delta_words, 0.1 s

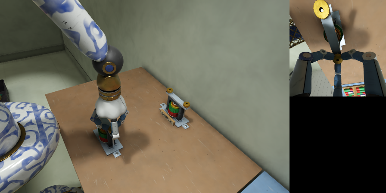R -76 477 399, 0 100 -1, 98 0 -19, 20, tips 0 -18 132, 16 8 132, -15 9 132. Base. Camera 1430, 4 64 77, 100 -6 0

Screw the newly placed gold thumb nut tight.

R near 1 cw 29 tipright 1 close 15t500507496i490495494m509493494 B500500500
